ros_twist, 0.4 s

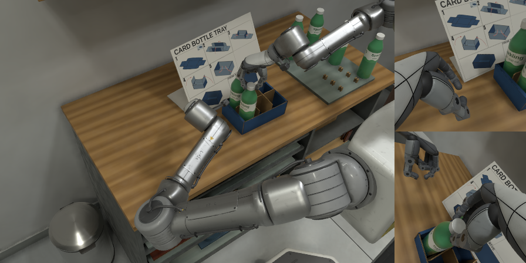R 606 -42 214, -1 2 -100, 79 62 0, 24, tips 15 27 134, 26 67 136, 6 67 135, -12 46 60. L 609 146 141, -1 -42 -91, -100 3 0, 6, tips 17 -35 122, 18 -66 123, 7 -47 80, -11 -43 71. Base. Camera -117 688 1115, 54 -37 -75, -56 -83 1

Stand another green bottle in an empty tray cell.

right_twist: {linear: {x: 0.002, y: -0.002, z: 0.031}, angular: {x: 0.00, y: 0.00, z: 0.00}}
right_gripper: {position: 0.027}
right_thumb: {thumb_x: -0.001, thumb_y: -0.022, thumb_z: 0.003}
right_index: {index_x: 0.003, index_y: 0.013, index_z: 0.003}
right_middle: {middle_x: 0.000, middle_y: 0.010, middle_z: 0.003}
right_ring: {ring_x: 0.000, ring_y: 0.000, ring_z: 0.000}
left_twist: {linear: {x: 0.000, y: 0.000, z: 0.000}, angular: {x: 0.00, y: 0.00, z: 0.00}}
left_gripper: {position: 0.006}
left_thumb: {thumb_x: 0.000, thumb_y: 0.000, thumb_z: 0.000}
left_index: {index_x: 0.000, index_y: 0.000, index_z: 0.000}
left_middle: {middle_x: 0.000, middle_y: 0.000, middle_z: 0.000}
left_ring: {ring_x: 0.000, ring_y: 0.000, ring_z: 0.000}
cmd_vel: {linear: {x: 0.000, y: 0.000}, angular: {z: 0.000}}
